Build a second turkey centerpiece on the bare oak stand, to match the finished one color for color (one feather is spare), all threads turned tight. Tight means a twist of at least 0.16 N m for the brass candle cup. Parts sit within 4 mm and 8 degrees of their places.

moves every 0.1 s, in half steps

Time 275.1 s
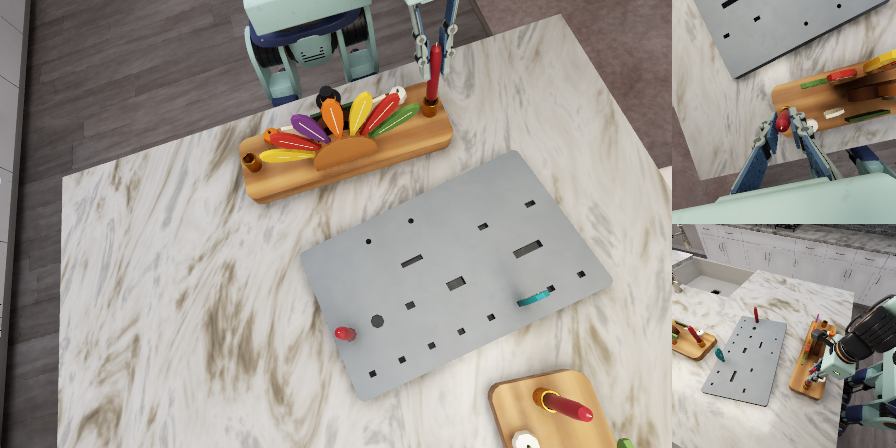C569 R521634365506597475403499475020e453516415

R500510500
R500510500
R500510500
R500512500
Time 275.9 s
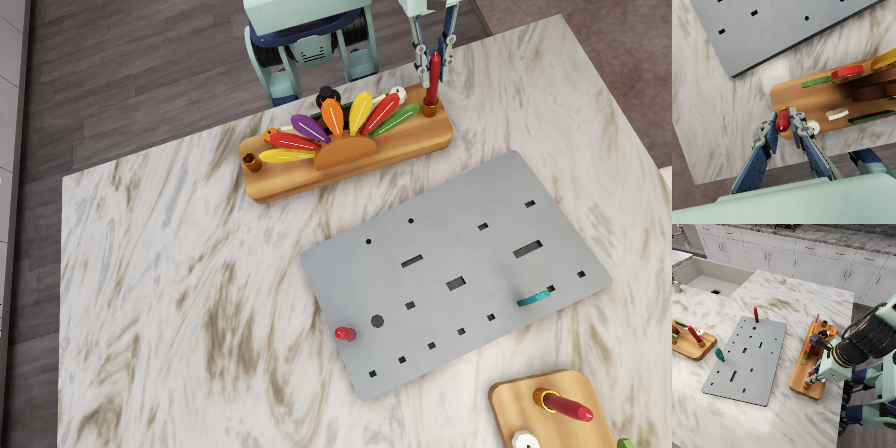C569 R521639365506597475403499475020e454517411

R500510500e497506483
R500510500e498506485
R500512500
R500510500
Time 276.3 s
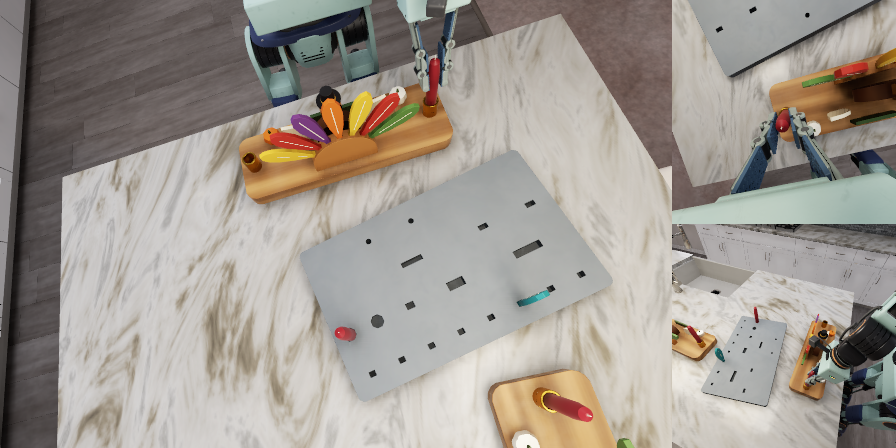C569 R521641365506597475403499475020e454518408

R501506502
hold
hold
R500500500500500500500
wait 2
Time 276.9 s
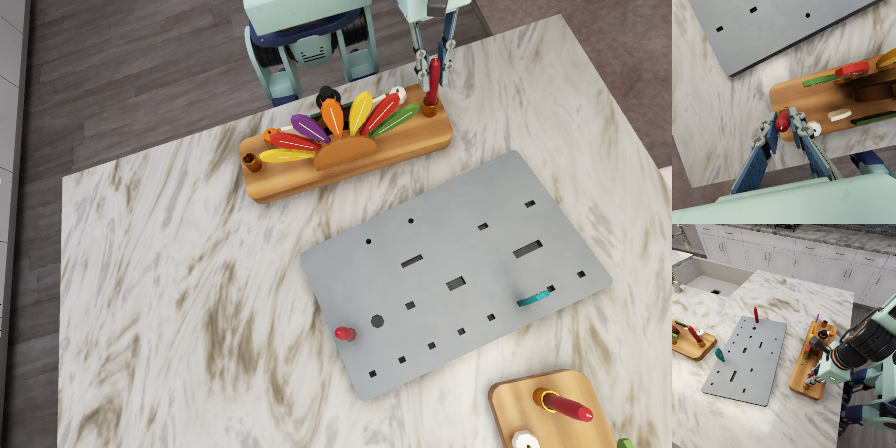C569 R521641365506596474403499475020e454518409

hold
R500500500500500500510
hold
hold
hold
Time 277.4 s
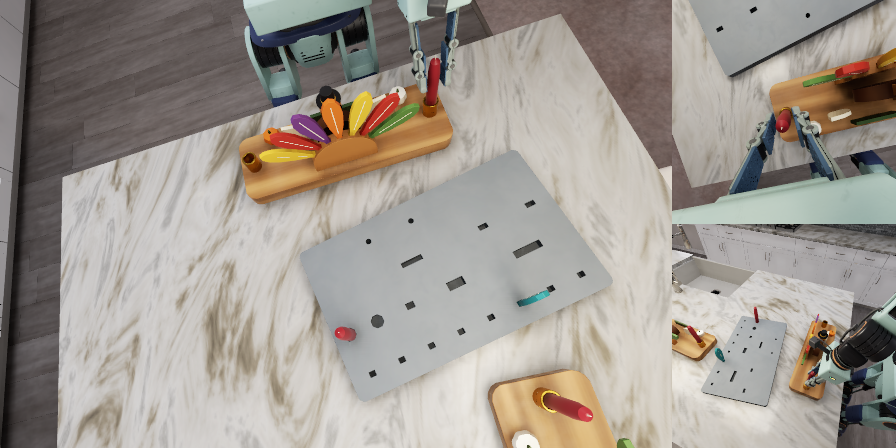C569 R521641365506596474403499475030e454518409

hold
R500488500502500499500
R499472498
R498448497
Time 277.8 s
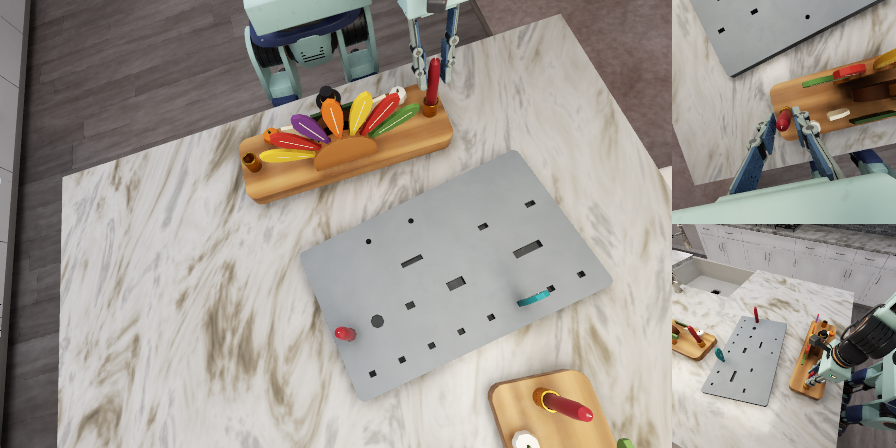C569 R521638365506597475403500475030e453518411

R497426492
R493410481e488482564
R485408469501498502503e493486556
R476420446e489494528
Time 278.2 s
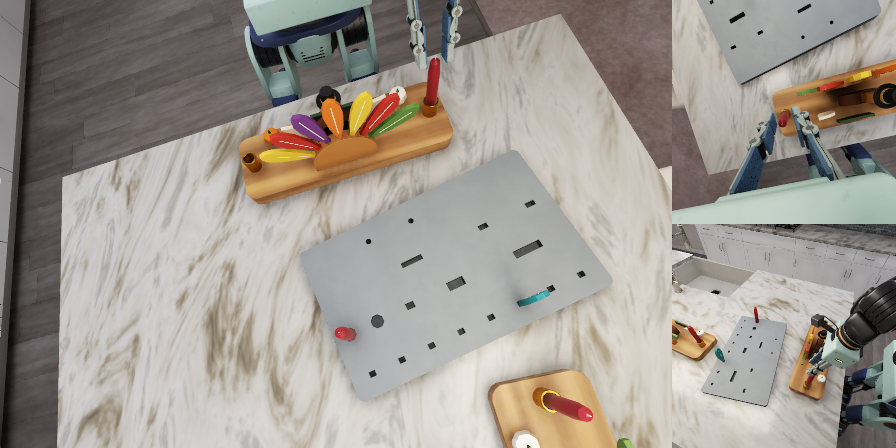C569 R519621361506597475403499474030e451514424

R469440427500496500500e477504486
R461466411
R458488401500496500500
R460504402500494500500
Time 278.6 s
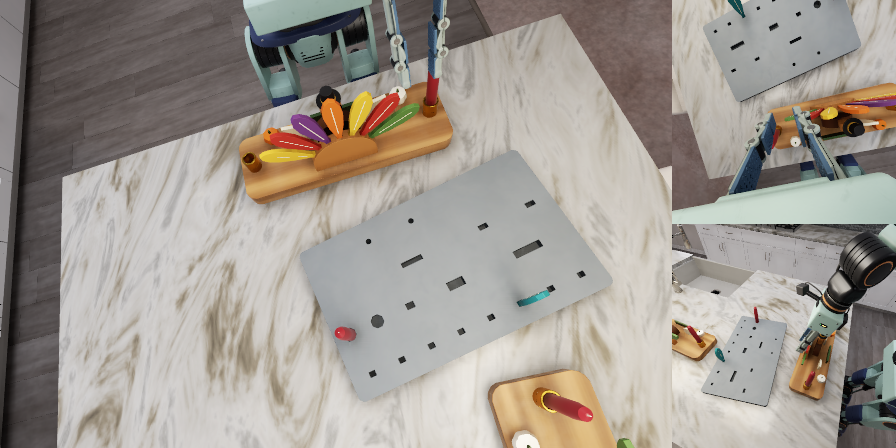C569 R512612343507597476404500472033e444516415

R458510401500494500500
R457514404498496501500
R460518405498496501500e471536431
R463520406497496499500e472540432
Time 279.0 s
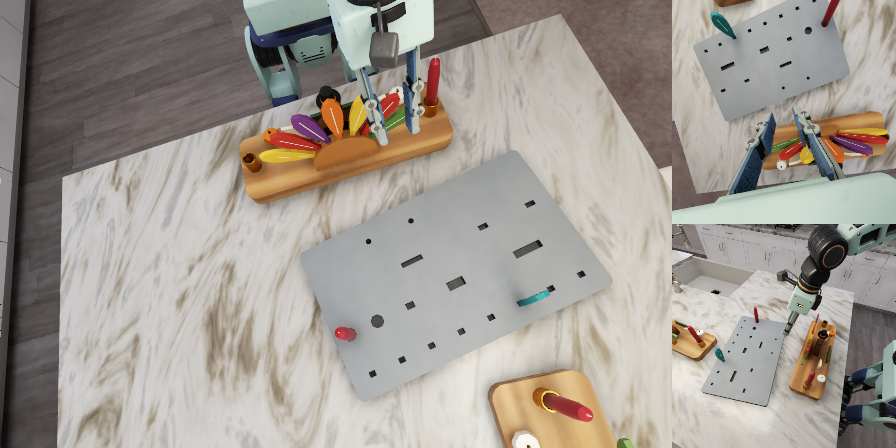C569 R503615322508597476405500468033e438524399

R459522403497496499500e475542438
R457522404497496499500e481546439
R461522407497496499500
R460524405497496499500
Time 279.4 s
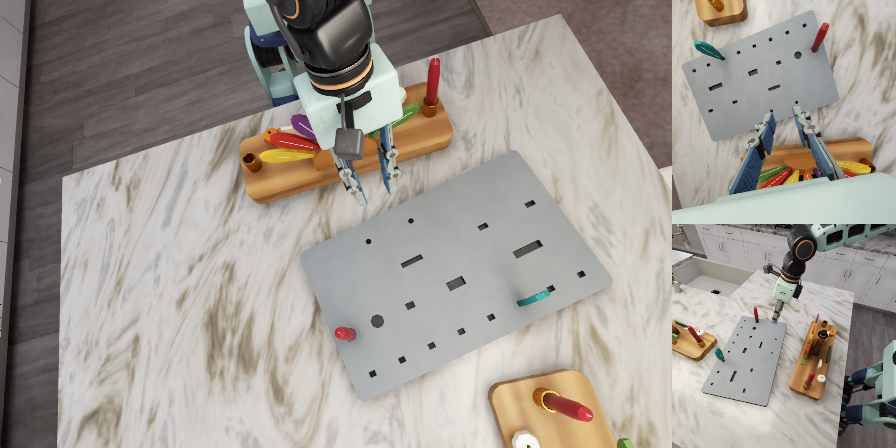C569 R493620302509597476406500465033e433534385

R460524405497496499500
R461526407498496501500
R463528406498496501500
R463532406497496499500e503570444
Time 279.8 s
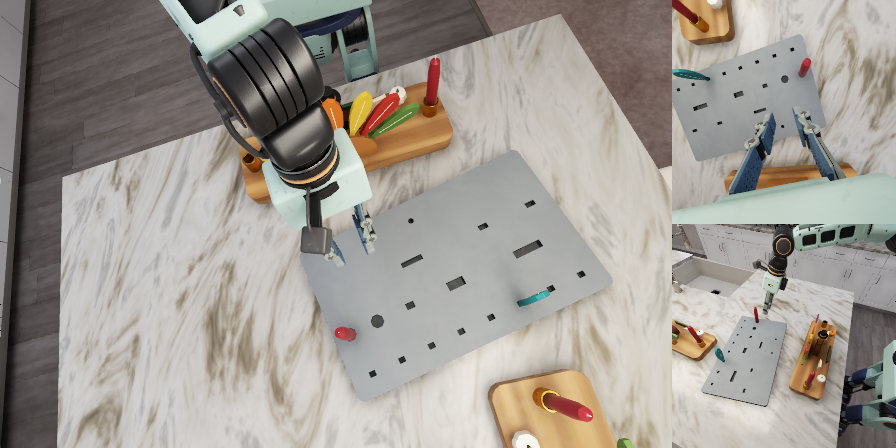C569 R485625281509597477408500462033e433547372

R465534409497496499500e508574445
R470536417497496499500
R477536429497496499500
R486532450
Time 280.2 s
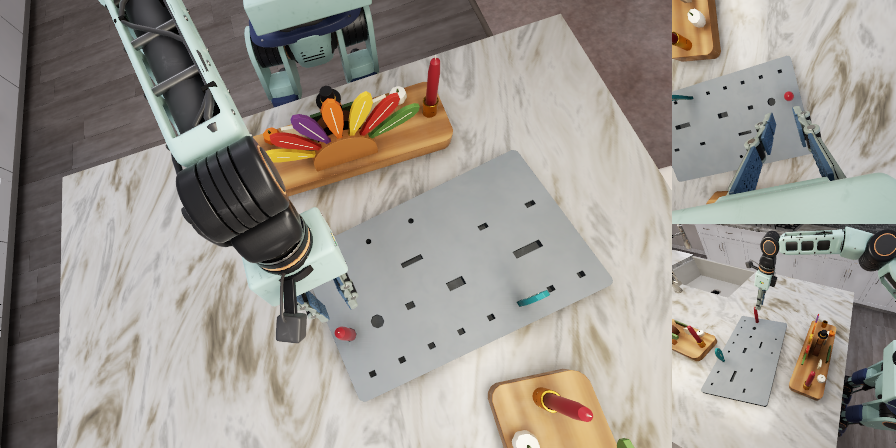C569 R478633264511597477409501459033e437563361

R493526469
R499514487
hold
R500500500
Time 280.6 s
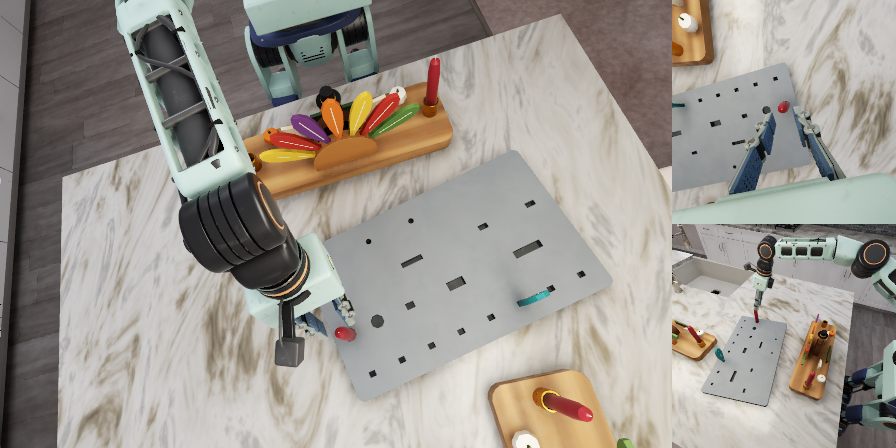C569 R477637260511597477409500458033e439568358

hold
hold
R502508499
R502520496
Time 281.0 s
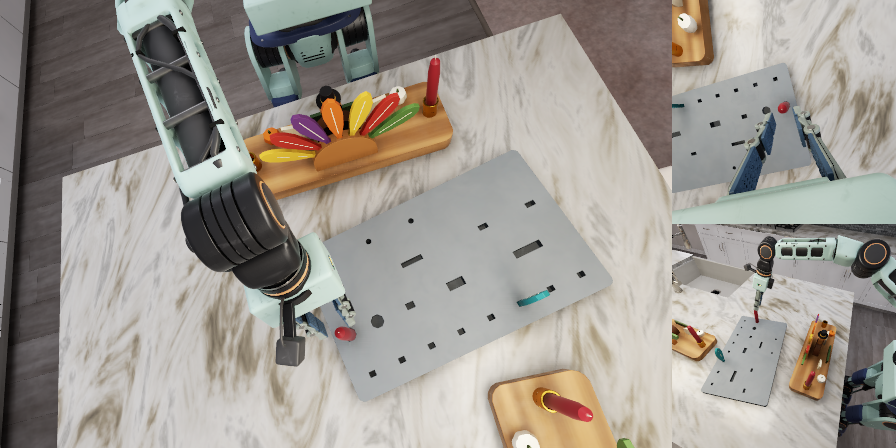C569 R477638259511597476409500459033e439568358

R505534492498500501500
R505542490
R505548490
R506548487
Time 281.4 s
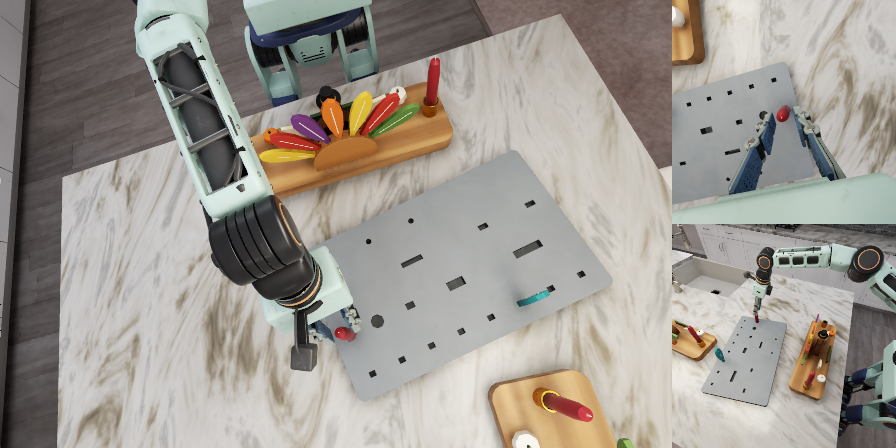C569 R478648257510596476409499459033e440572357

R505540490
R503530493
R501514494
hold
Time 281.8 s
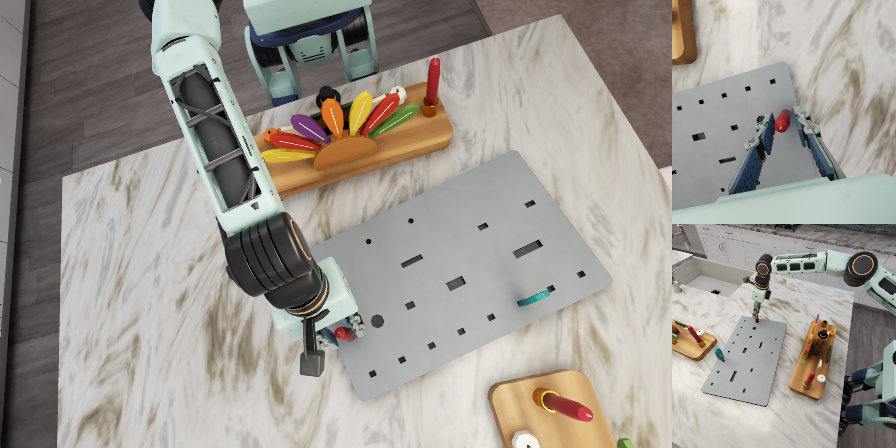C569 R479653256510596476409499459033e442576355

hold
R501500502500500500483
hold
hold
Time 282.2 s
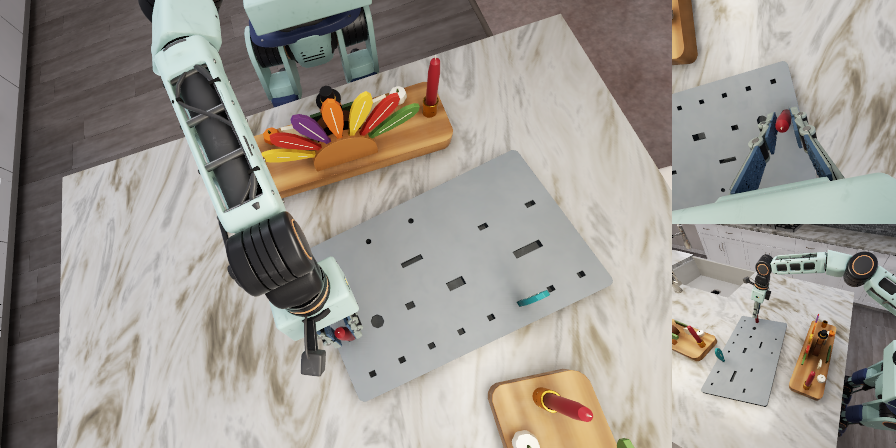C569 R479653256510596476409499459020e442576355

hold
hold
hold
R500498500500500500494
hold
